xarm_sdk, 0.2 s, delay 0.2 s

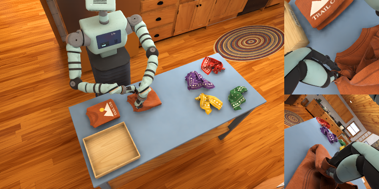R 452 46 914, 6 39 -92, 14 91 40, 0, tips 10 41 101, 17 42 104, 3 46 105. L 573 42 914, -7 44 -89, -14 88 45, 0, tips 14 -42 101, 22 -46 105, 3 -41 103. Base. Camera 1210 -296 2098, -50 27 -82, 43 90 3
right.set_servo_cartesian([452.2, 45.8, 913.6, 156.7, 0.0, 171.4])
right.set_gripper_position(0)
right.move_thumb(10.1, 40.6, 101.0)
right.move_index(17.4, 41.8, 103.8)
right.move_middle(3.3, 46.5, 104.8)
left.set_servo_cartesian([573.0, 42.0, 914.1, 153.5, 0.1, -171.3])
left.set_gripper_position(0)
left.move_thumb(14.3, -42.0, 101.0)
left.move_index(22.0, -46.3, 105.2)
left.move_middle(3.2, -40.8, 102.6)
base.move(0.0, 0.0, 0.0)

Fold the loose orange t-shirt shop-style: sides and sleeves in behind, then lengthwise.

right.set_servo_cartesian([446.0, 41.2, 902.5, 153.7, 0.2, 170.5])
right.move_thumb(15.8, 57.5, 91.6)
right.move_index(16.7, 28.6, 96.7)
right.move_middle(3.8, 38.8, 101.0)
left.set_servo_cartesian([567.2, 34.8, 902.8, 149.4, 0.4, -170.9])
left.move_thumb(15.9, -59.4, 90.9)
left.move_index(16.2, -30.1, 97.4)
left.move_middle(3.8, -36.6, 100.5)
